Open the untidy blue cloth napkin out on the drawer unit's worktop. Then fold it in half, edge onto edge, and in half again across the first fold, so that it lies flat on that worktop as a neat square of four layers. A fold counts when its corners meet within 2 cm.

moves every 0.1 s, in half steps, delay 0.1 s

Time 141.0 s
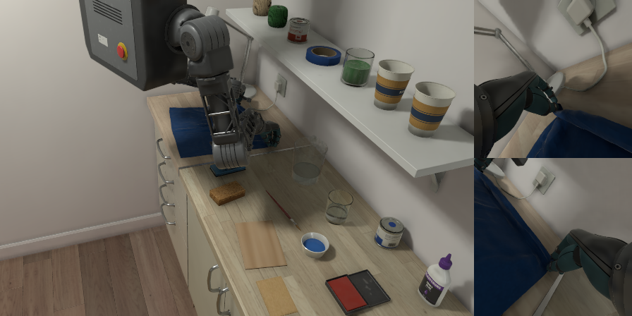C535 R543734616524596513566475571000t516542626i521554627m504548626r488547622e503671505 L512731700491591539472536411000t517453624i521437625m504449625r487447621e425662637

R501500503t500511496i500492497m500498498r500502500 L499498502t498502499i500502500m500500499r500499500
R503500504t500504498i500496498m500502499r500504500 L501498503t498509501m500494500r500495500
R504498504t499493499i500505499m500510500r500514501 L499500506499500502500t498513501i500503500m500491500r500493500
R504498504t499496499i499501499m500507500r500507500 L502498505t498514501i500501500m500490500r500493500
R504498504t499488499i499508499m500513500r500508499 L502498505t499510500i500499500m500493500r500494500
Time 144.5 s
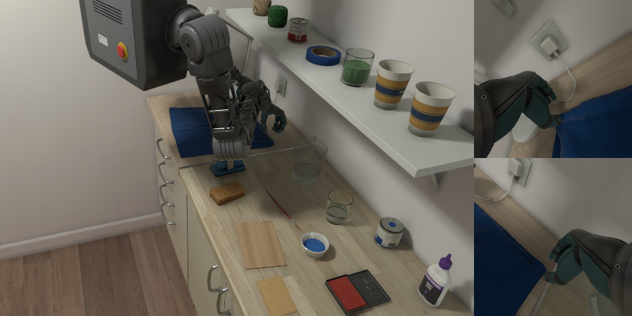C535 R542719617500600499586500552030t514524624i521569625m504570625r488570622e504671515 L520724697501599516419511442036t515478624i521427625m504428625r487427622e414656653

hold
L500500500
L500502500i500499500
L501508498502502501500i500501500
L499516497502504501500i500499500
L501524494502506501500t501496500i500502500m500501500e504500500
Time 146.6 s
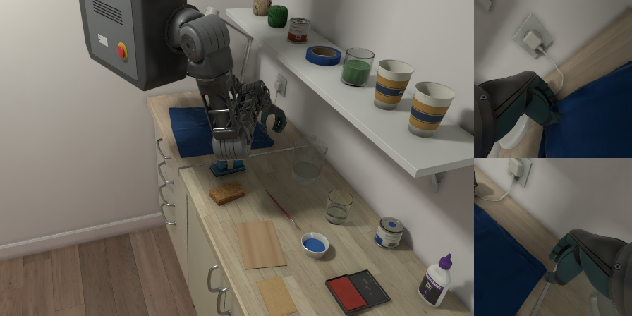C535 R542719617500600500586501552030t515524624i521569625m504570625r488570622e504671515 L520734695502598519414512450019t514472624i521438625m504437625r487438622e416656651

Lt501495500r500505500
L497506501i500504500m500505500r500505500
Lt501495500i500505500m500505500r500505500
Lt501495500i500505500m500505500r500505500
Lt501494500i500505500m500505500r500505500
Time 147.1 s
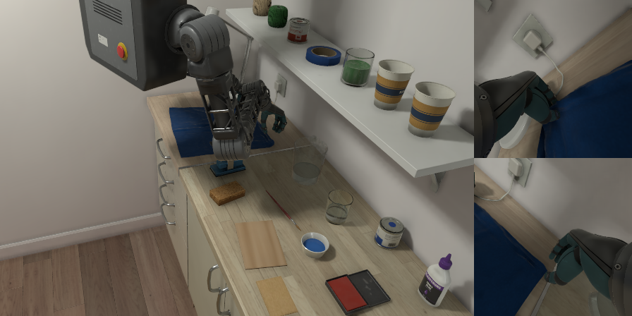C535 R542719617500600500586501552030t515524624i521569625m504570625r488570622e504671515 L520734695502598519414512450009t514468624i521444625m504443625r487445622e416656651

Lt501494500i500505500m500505500r500506500
Lt501494500i500505499m500505500
Lt501494500i500505499m500505500
Lt501492500m500504500
Lt501491499
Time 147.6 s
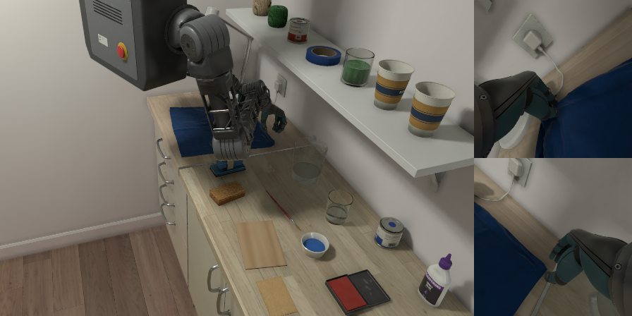C535 R542719617500600500586501552030t515524624i521569625m504570625r488570622e504671515 L520734694502598519414512450000t514463625i521449626m504450626r487452622e416656651

Lt502490497i499504498
Lt502486495i499507497m501505497
Lt502485495i499508497
hold
hold
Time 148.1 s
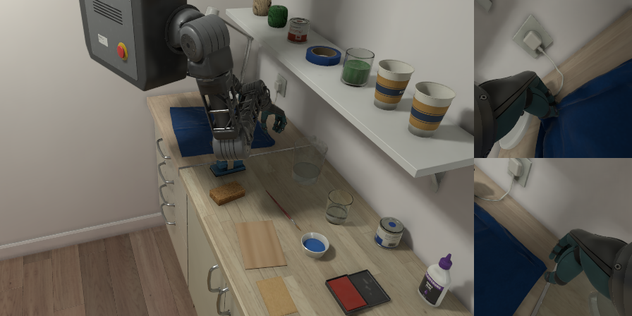C535 R542719617500600500586501552030t515524624i521569625m504570625r488570622e504671515 L520734694502598519414512450000t514463626i521451625m504452626r487453622e416656651

L492496498m500504498
L488484496
L487468496
L485458495503500499500t502487496i499505498
L482454491513500493500t502489497i499504499m501503499
L479456485521498486500
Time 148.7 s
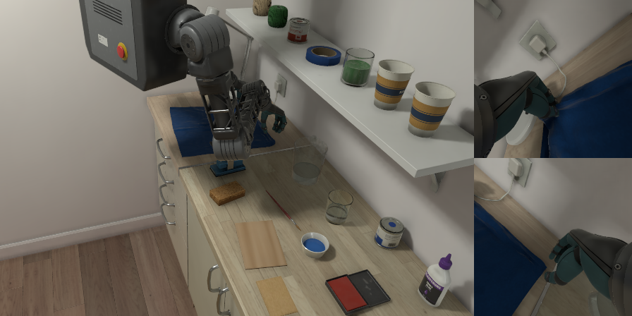C535 R542719617500600500586501552030t514524624i521569625m504570625r488570622e504671515 L517729694502598520414512450000t513463626i521451625m503452626r487453622e411656653

L474460480527498482500
L475462483528498480500t502488497i500505498
L479468487524498483500t502487496i500506498
L485476490517498488500t502486496m500504498e470510485
L492486494510498494500t502488497e485502495
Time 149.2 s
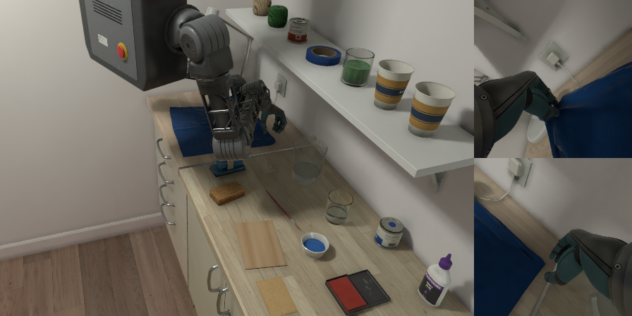C535 R542719617500600500586501552030t514524624i521569625m504570625r488570622e504671515 L512718690515590540418534454000t514462626i522450626m504452626r487453622e397661648

Lt502490497i499505498m500503498
hold
hold
hold
L508504506496502503500
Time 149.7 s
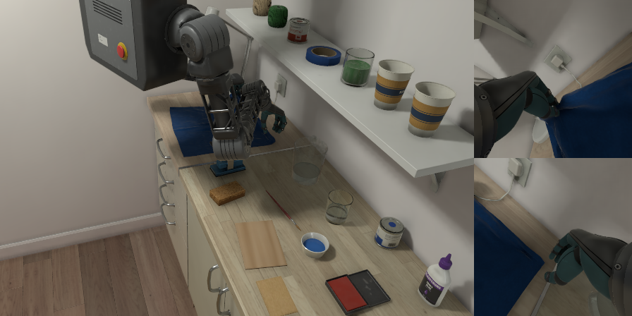C535 R542719617500600500586501552030t515524624i521569625m504570625r488570622e504671515 L511716690518588544420539455000t514463626i522451625m504452626r487453622e395661648

L515510510490502506500
L525514517486504511500
L530518520481506515500
L534520522479506516500
L531518522479506516500t502488497
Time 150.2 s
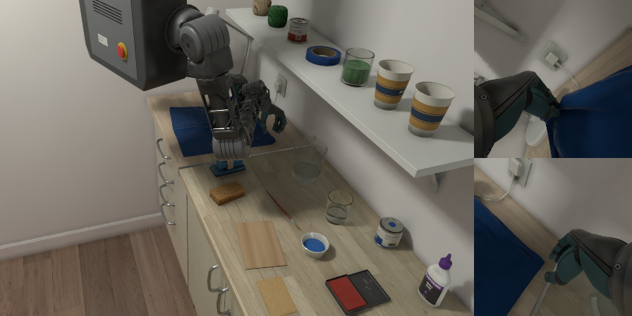C535 R542719617500600499586501552030t515524624i521569625m504570625r488570622e504671515 L515719692512593535416528454000t514463626i522451625m504452626r487453622e401659652

L525516517482504513500t502487496i499505498m501503498
L521510513487502509500t502486496
L510506507t502487496
L504502502497502501500t502489497i499504499m500503499
hold
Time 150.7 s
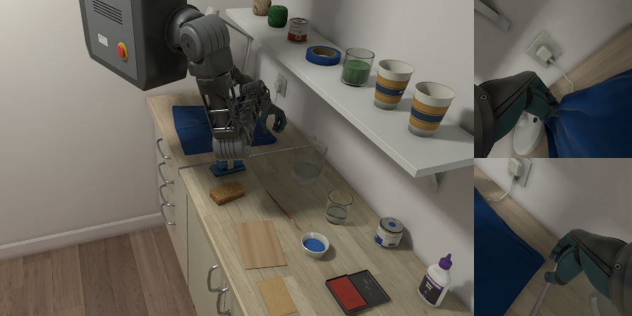C535 R542719617500600500586500552030t515524624i521569625m504570625r488570622e504671515 L521723696504597522413514453000t514463626i522451625m504452626r487453622e413654656

hold
hold
hold
hold
L498500499504498493500
L495498497509496487500
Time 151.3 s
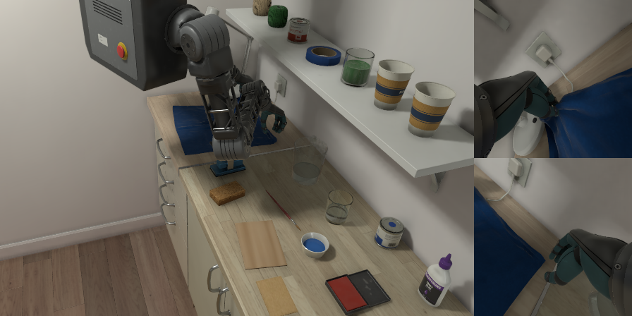C535 R542719617500600500586501552030t515524624i521569625m504570625r488570622e504671515 L521723696504598522412514454000t513462626i521450626m504452626r487453622e413653656

L490498493513494479500
L490494493515492474500
L488494492516492472500
L490494493519492471500t502489497i499506498e470538449
L489496495519490471500t502488497m500504498e478538437
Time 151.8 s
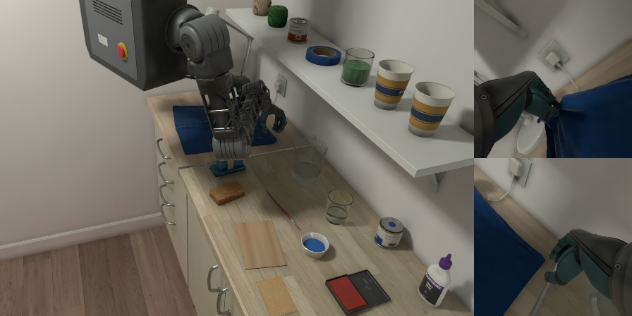C535 R542719617500600499586501552030t515524624i521569625m504570625r488570622e504671515 L519721695522591534420537452000t513462626i521450626m504452626r487453622e405660649

L491498496519490471500t502487496e488538427
L491504496518492473500t502486496i499507498
L491514496515494479500t503485495i499508497
L492528498508498488500
L496536503t502487496i499507497
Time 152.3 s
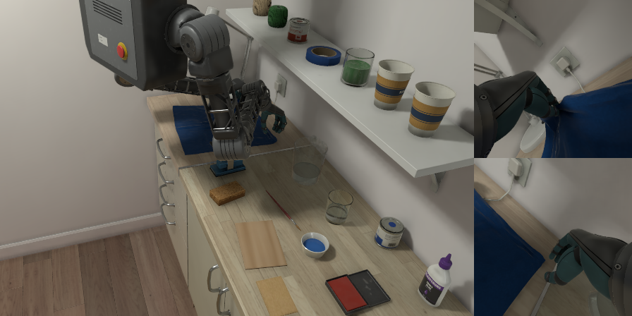C535 R542719617500600499586501552030t515524624i521569625m504570625r488570622e504671515 L517723694538579548435560454000t513462626i521450626m503452626r487453622e402669632

L496534504496498504500t502489497i500505498m501503498
L491528500488498510500t502490497
L486522497483498512500
L482520500479496514500
L486514497482498513500
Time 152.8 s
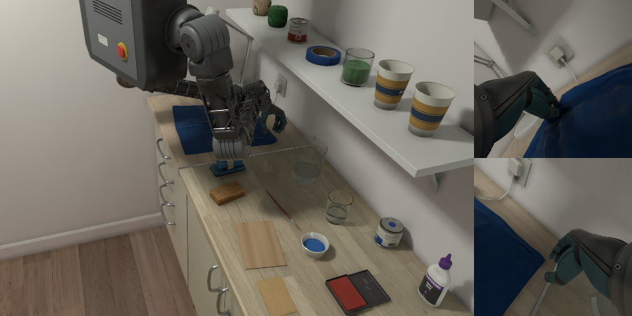C535 R542719617500600500586501552030t514524624i521569625m504570625r488570622e504671515 L515731694533585541432552448000t514462626i522450626m504451626r487453622e404669630

L489512495485500512500
L491508496490500506500
hold
hold
hold
hold
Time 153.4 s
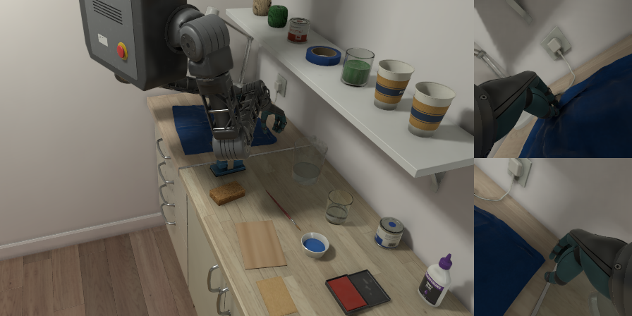C535 R542719617500600500586501552030t514524624i521569625m504570625r488570622e504671515 L512733693527590533429542443000t514462625i522450625m504451626r487453622e402668636

hold
hold
R502500505503492499500 L499496497
R504502511504484500500 L497490496
R505504516506476501500 L495480493
R508504520506470501500 L493470492
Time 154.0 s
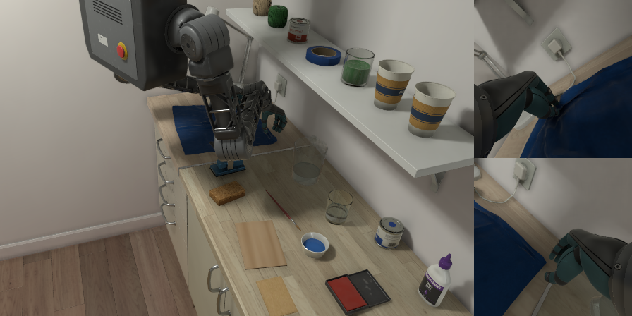C535 R543719619500600501581499558030t515524624i521569625m504570625r488570622e505671514 L512732693527590534429542443000t514462625i522450625m504451626r487453622e401668636

R507504521509466500500 L489464490
R506504523509464500500 L488462487
R506504523508464502500 L487462487
R508504524508464502500 L487460487
R509504522511466501500e548478497 L486460484501500503500
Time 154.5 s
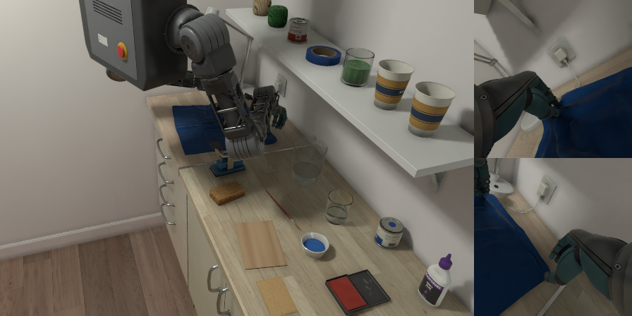C535 R544720625498600508560495580030t515524624i521569625m504570625r488570622e513668512 L509722690527590534429542443000t514462625i522450625m504451626r487453622e394667638

R507504521511466501500e549476500 L481462479
R509504522508466502500 L479462478504502502500
R508504524508464502500 L477462479505502503500
R506504523509464500500 L478464478504502504500
R507504521509466500500 L477464475503502504500
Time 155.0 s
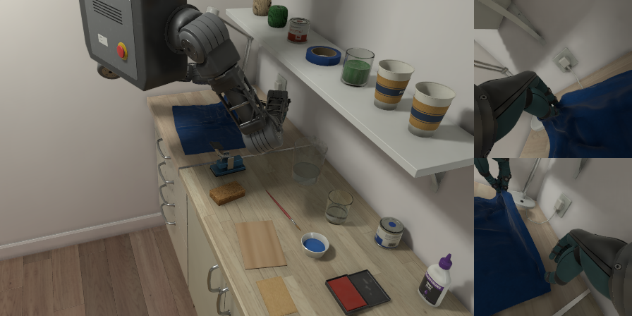C535 R546722631493599514532489594030t515524624i521569625m504570625r488570622e525662513 L504712684525590536428542445000t514462625i522450625m504451626r487453622e386665639

R509504522508466502500 L475466474503502504500
R508504524508466502500 L476466477503502504500e470490507
R509504522508466502500 L479470478504502502500e473490509
R506504523508466502500 L480472481504502502500
R505502521508470502500 L485482486
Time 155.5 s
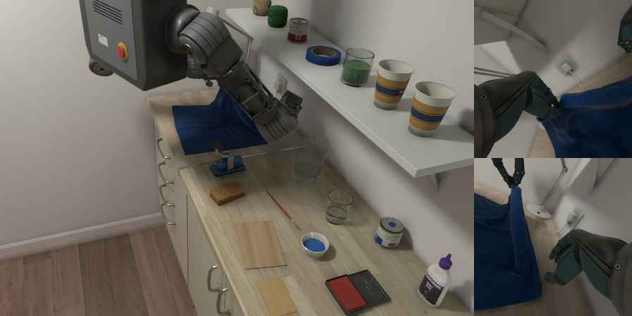C535 R548723637488598518502482598030t515524624i521569625m504570625r488570622e535655520 L498703678524589538426542447000t514462625i522450625m504451626r487453622e378663640

R503500517506478501500 L491488491501500503500
R501500507504488500500
hold
hold
hold
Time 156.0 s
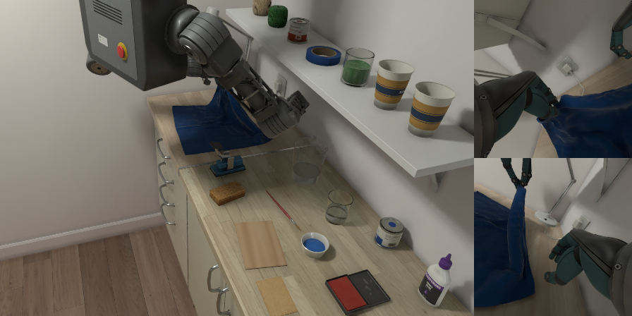C535 R548723639485597520489478597030t515524624i521569625m504570625r488570622e535654526 L496701677522590539425541448000t514462625i522450625m504451626r487453622e376663641

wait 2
L494504495497508501500
L487508489492516503500
L477512484489526504500
L474516480487532504500
L471518478484534505500
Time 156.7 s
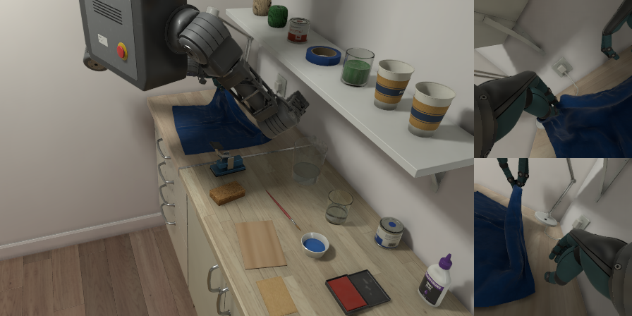C535 R549723639485597520489478597030t515524624i521569625m504570625r488570622e535654526 L494703674525591532420538454000t514462625i522450625m504451626r487453622e371659645

L473516478484534505500
L473518478484534505500t502489497
L473518478484534505500t502490497
L477514484486528506500t502489497
L483510489489520504500t502488497i499506498
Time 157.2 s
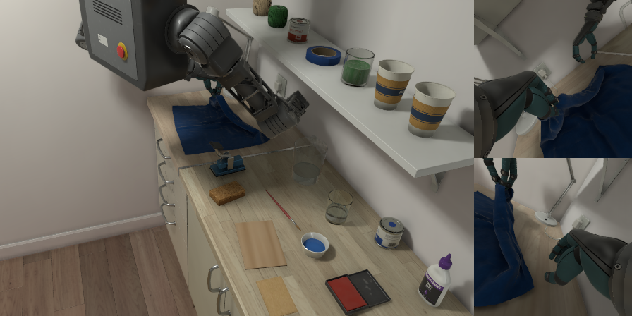C535 R548723639485597520489478597030t515524624i521569625m504570625r488570622e535654526 L487707668526596512407529476000t514462625i522450625m504451626r487453622e364645658

L490506493493512501500t502489497
Lt502490497
hold
hold
hold
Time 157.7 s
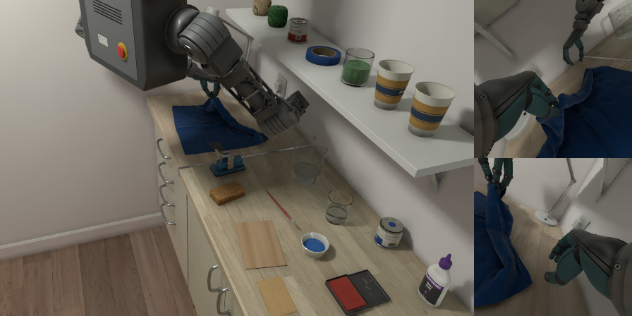C535 R548723639485597520489478597030t515524624i521569625m504570625r488570622e535654526 L484709666526597504405526484000t514462626i522450625m504452626r487453622e363639663

Li499505498
L505502503500498500500
L513504509502496501500
L526506520504490502500
L540508531504486502500
L550512539504482502500
L554512543506480501500
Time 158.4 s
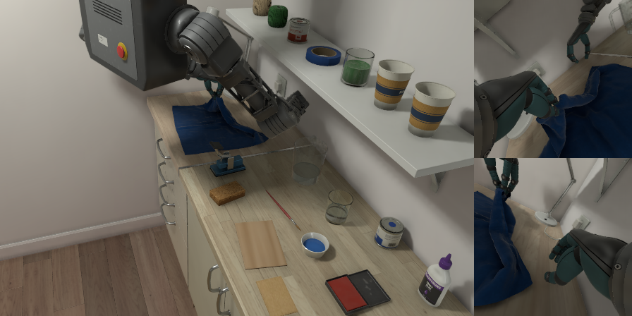C535 R548723639485597520489478597030t515524624i521569625m504570625r488570622e535654526 L489710670524597507406525479000t514462625i522450626m504451626r487453622e368643661

L556514544508480502500
L555516541505480503500t502489497
L554516540505480503500t502488497i498506498
L549520540505482503500i498507497m500504498e563526487
L545526536503488504500t502487496
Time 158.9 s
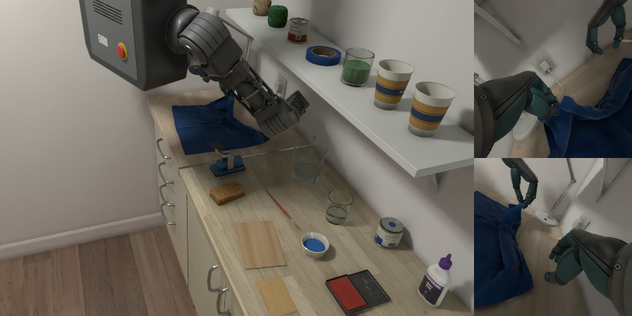C535 R549723639485597520489478597030t515524624i521569625m504570625r488570622e535654526 L503714681521597515410525464000t514462626i522450626m504451626r487453622e383654656

L539526533498494504500t502486496i499508497m501505498
L534528530496498504500t502488496
L530532529496498504500t502491497i499507498m501504498
L529536526496500504500i499506498
L527538522493500505500
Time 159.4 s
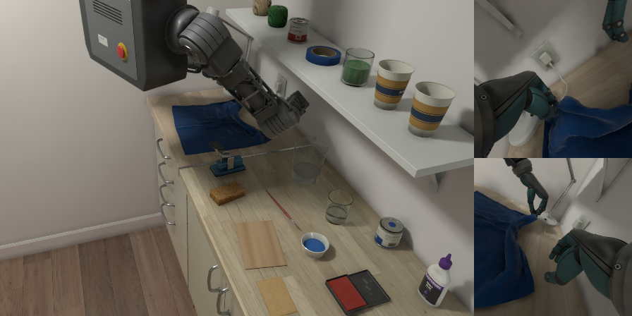C535 R548723639485597520489478597030t515524624i521569625m504570625r488570622e535654526 L513721690516598515412521458000t514462626i521450626m504451626r487453622e398656656

L517538520492502507500
L504536509489504508500
L492532503487504509500
L486526497487504509500
L484520496489504508500
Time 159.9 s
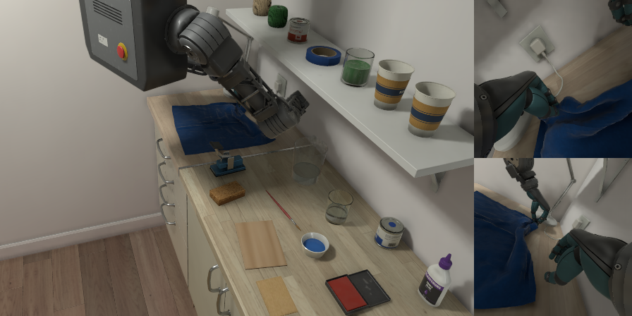C535 R548723639485597520489478597030t515524624i521569625m504570625r488570622e535654526 L516731693510599506410512458000t514462626i521450625m504452626r487453622e408653658

L479516494492504507500
L479512494493502505500
L480512495493502505500
L485510495
L488510496498500504500m500503499
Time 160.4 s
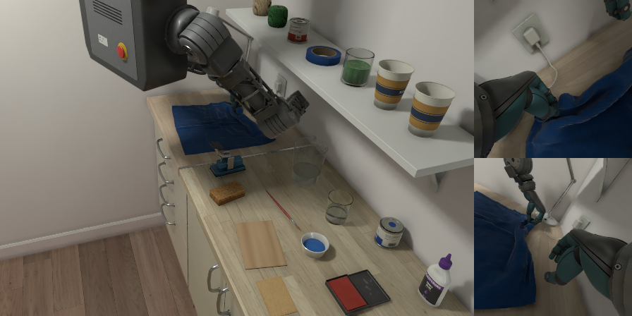C535 R549723640485597520489478597030t515524624i521569625m504570625r488570622e535654526 L511734692504600498408503460000t514462626i521450626m504452626r487453622e407651660

Lt502488497i499506498
Lm500504499
Lt502487496i499507497
L496510498t502488497i500506498m500503499r500499500
L500508500t502494497i500500499m500497499r500494500
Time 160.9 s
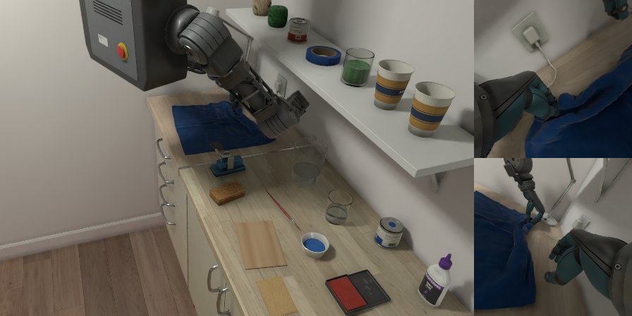C535 R549723640485597520489478597030t515524624i521569625m504570625r488570622e535654526 L511734691503600498408502460000t513462626i521450626m504452626r487453622e407651660

L502506501t502502499i500489502m500489500r501493499
L504506500t501505499i499488501m500487500r500489500
L506506501i500489500r500491500
L506504501t501508500i500487499m501490500r500491501
L504504502t501509500i500490498m501491500r500492500
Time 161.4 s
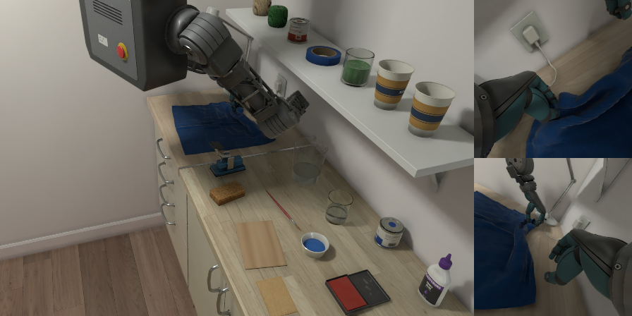C535 R549723640485597520489478597030t515524624i521569625m504570625r488570622e535654526 L512735692503600498408502460011t514466624i521440626m504440625r488441621e409651660

L504504500t501509499i500495499m501492500r500494500
L506504501t501510499i500497499m500493500r500494500
L506504501t500509500i500498501
L505502503t500510500i500496500m499493500r500495500
L505502503m499494501
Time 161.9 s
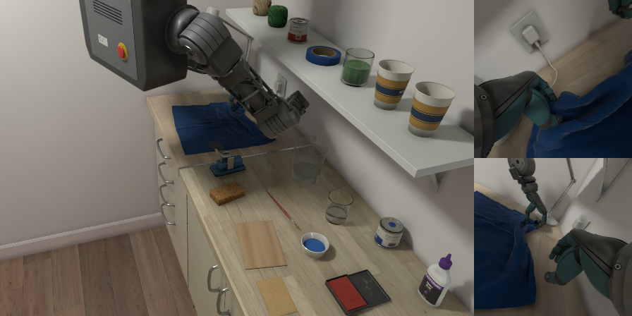C535 R549723639485597520489478597030t515524624i521569625m504570625r488570622e535654526 L513735693503600498408502460032t515477623i521431625m504430624r488432622e411651660

L505502503t500508500i500495500m500493501r500495500
L506502501
L504502500t500505501i500495501m500492501r500495500
L504502500t500499501i500497500
L506504501t500501501i500495500m500491501r500495500
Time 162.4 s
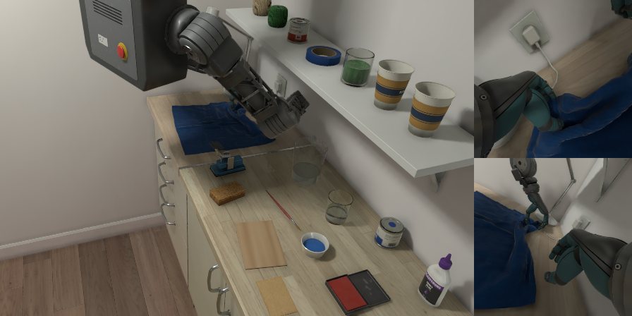C535 R549723639485597520489478597030t515524624i521569625m504570625r488570622e535654526 L515735693503600498408502460048t515486624i521425626m504422625r488425622e413650660

L506504501m500494500
L504504500t500499500
Li500501500m500497500r500501500
L500504500t500493500i500504500m500502500r500504500
Lt501489499i500506499m500504500
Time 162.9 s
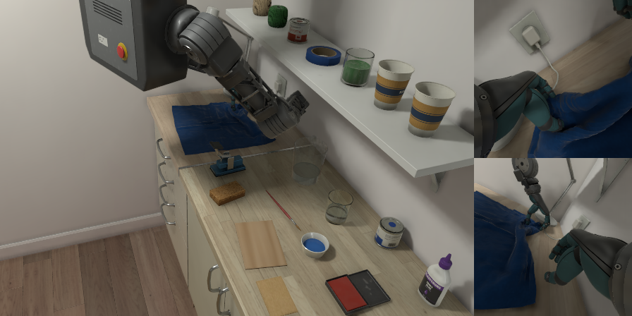C535 R548723640485597520489478597030t515524624i521569625m504570625r488570622e535654526 L516735694503600497408501460054t515487624i521422625m504415625r488422622e414650660

hold
Lt500492499i500503500m500504500r500502500
Lt500498500m500503500r500503500
Lm500503500r500503500
Li500501500r500503500
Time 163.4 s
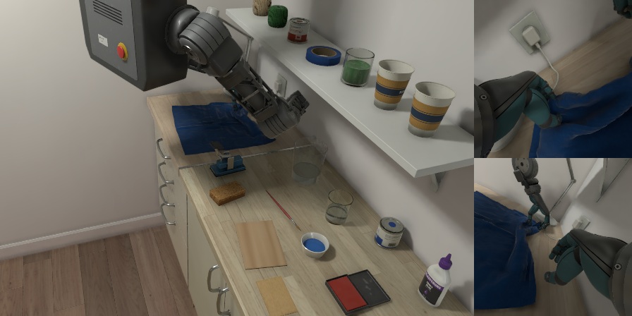C535 R549723640485597520489478597030t515524624i521569625m504570625r488570622e535654526 L516735694503600498408502460038t515477624i521428625m504420625r488427622e414650659

Lt500501500m500502500
Lr500502500
L500502500t500503500i500499500r499500500
L504500502t500506501i500495501m500498501r500495500
L506494501503498499500t500510501i500491500m500495500r500489500
L504484500511494496500t500511501i500490500r500488500
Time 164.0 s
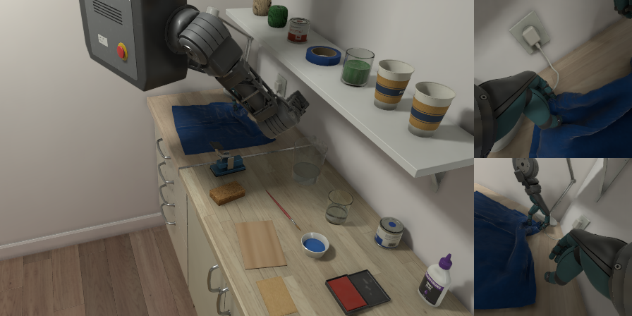C535 R549723639485597520489478597030t515524624i521569625m504570625r488570622e535654526 L516735694503600498408502460042t515480624i521425626m504422625r487427622e415650659

L502476501516490495500m500496500r500492500
L497474505517488493500i500497500
L495472506519484494500
L491472509519478494500e476520481
L489472513521472495500e480522477
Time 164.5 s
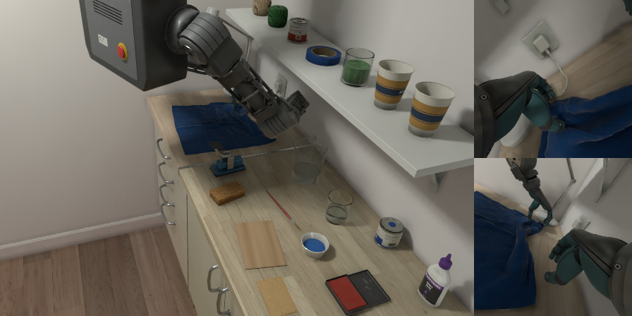C535 R549723640485597520489478597030t515524624i521569625m504570625r488570622e535654526 L516728695507599513414512451058t515490625i521417625m504417625r487417622e409653657

L487472518521472493500
L487472518521472493500
L487472518521472495500
L490474515521474495500
L491480513516478495500
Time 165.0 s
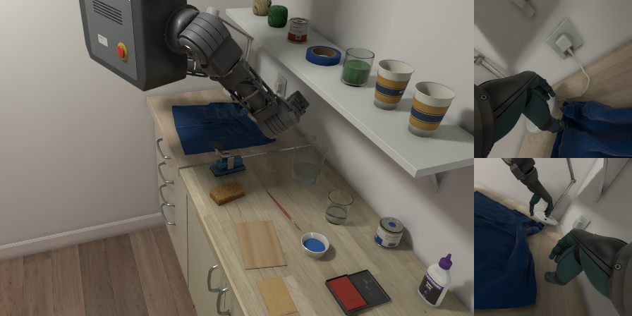C535 R548723639485597520489478597030t515524624i521569625m504570625r488570622e535654526 L513721701507594532429527435058t515490625i521417625m504417625r487417622e405659651

L494488508511486496500
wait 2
L500500500
hold
R493500501 Lt500499500i500501500m500501500r500501500
R481498502498502499500 L504502502
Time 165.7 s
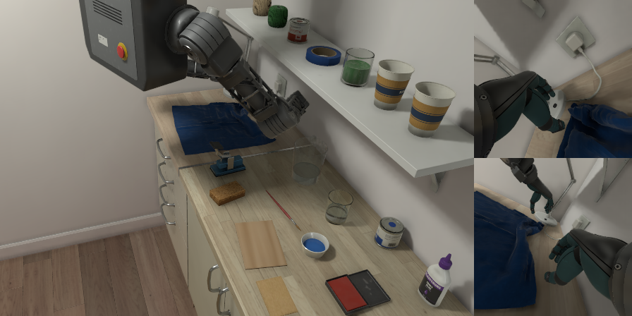C535 R548723639485597520489478597030t515524624i521569625m504570625r488570622e535654526 L512718702506592539436533431058t515490625i521417625m504417625r487417622e406661648

R458494503495506497500t500501500i500499500m500499500r500499500 L507504504499502502500t500497500r500502500
R432488506493508496500 L513506506497504501500t500493500i500504500m500502500r500502500
R409486508493512496500t501503500i500498500r500498500 L515508510496506500500t500499500i500501500m500501500r500504500
R393486509492514494500t501507499i500496499m500498500 L517510511496508500500t500495500i500504500m500503500
R385486510490514493500t500502500i500498500m500499500r500498500 L520510510496508500500i500504500m500505500r500505500
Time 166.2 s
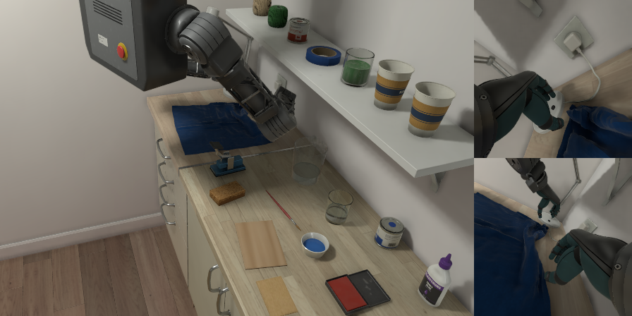C535 R536721641488598517494482598028t515525624i521568625m504569625r488569622e534655523 L514720703507593537434532432051t516485625i521420625m504419625r488419622e408660649

R387488511489514495500t500505499i500496499m500498499r500499500 L520510510496508500500m500505500
R390496510491514496500t500499500i500500501m500499500r500499500 L519512512496508500500t499496500i500505500m500505500r500505500
R390504510491514496500t500498500i500501500 L521510513496508500500t499499500i500501500m500501500
R387512511491514496500t500497501 L520510510496508500500t500494499i500504500m500501500r500505500
R389518511491514496500 L521508511496508500500t500499500i500501500
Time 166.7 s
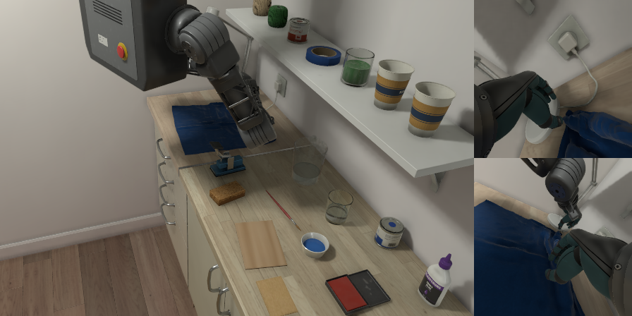C535 R507719643495599510506490599022t515529624i521565625m504567625r488567621e520665524 L519723706509594532429529436041t515481625i521426625m504425625r488426622e414658650

R390524510491514496500t500501500i500498500r500499500 L519512512496508500500t500495499i500504500m500502500r500504500
R392530511491514496500t501507498i500495499m500498499 L521510511496508500500t500497500i500505500m500505500r500503500
R396530511493514496500t500501500i500499500m500499500 L520510510497506501500t500496500i500505500m500505500r500504500
R402528509492512498500i500502500 L517508511497506501500t500497500i500505500m500505500
R421522505494510499500i500503501e448500528 L514508507497506501500t500497500m500505500
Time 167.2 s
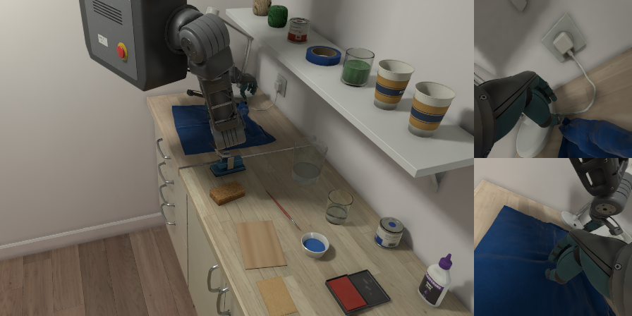C535 R479725646499600503519497598018t516531623i521563625m504566625r488566621e498671532 L525725709511595528425526440031t515475624i521431625m504429625r488432622e421655651

R446516504496506498500t500498500e480494526 L509504504t500499500i500501500m500501500r500501500
R474510503t500499500e502494519 L505500503t500495499i500503499m500501499
R490504502498502499500e504498509 L502500501498500499500t500499500i500502500m500501500
Re503500504 Lt500495499i500504499m500502500
Lt500494499i500504499m500503500
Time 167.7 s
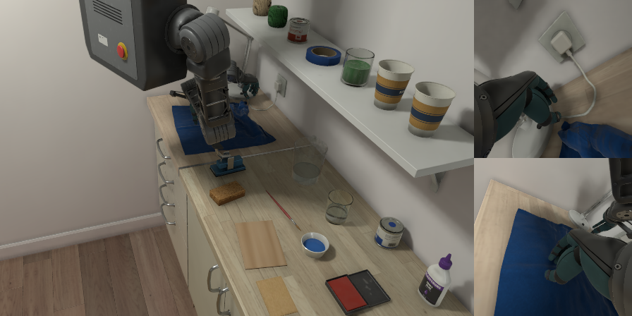C535 R466728647500600500524500597023t515528624i521566626m504566625r488566621e492670537 L527726710511596527423525441022t515471624i521436625m504432625r488434622e424653652

Lt499500500i500499500m499500500
R501504498 L500506500t500503501i500497501m500501500
R500510500e510498503 L498514499
R500518500e514496507 L496520498
R502520501e516494508 L495524497
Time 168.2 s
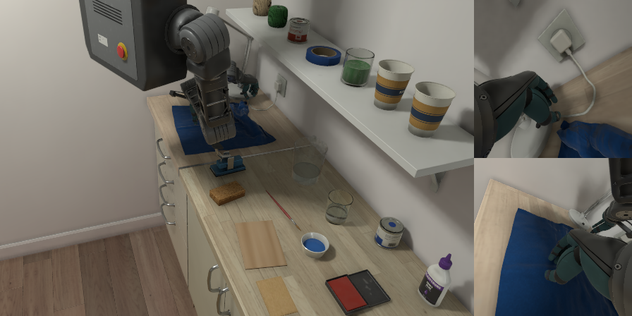C535 R466729647500600500524501597023t515528624i521566626m504566625r488566621e492670538 L527727710511596526423525441021t515471624i521435625m504434625r488434622e425653652

R500522500e513494506 L493526496
R500522500e512494508 L493524496
R501522498e512496508 L495520497
R500518500e512496508 L496518498
R500514500e508496506 L496514498t500501500
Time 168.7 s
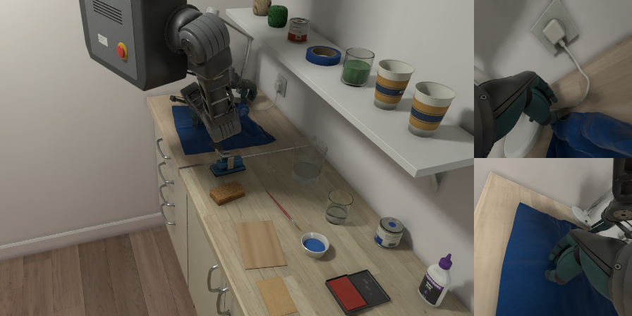C535 R466735647500600499524501597023t515528624i521566626m504566625r488566621e496669540 L525733709511596526423525441021t515471624i521435625m504435625r488434622e426654649

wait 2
Lt501503501
Ri500503500 Lt502504501
R499510493 Lt502504502
R496512487 Lt502505502
R492514480i500502501
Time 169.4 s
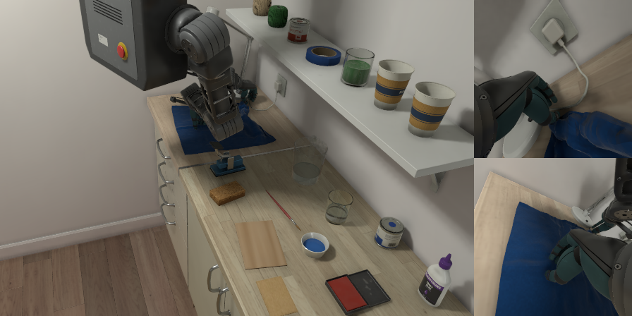C535 R466735647500600500524500597023t515528624i521566625m504565625r488566621e497668541 L525734709512596526423525441020t514470624i521435625m504435625r488434622e427654649

R490514475m499501501 Lt503505502
R488514470t501499501i501500501
R488514467t501499501 Lt503505501
R488514467i501498500
R488514470i500498500
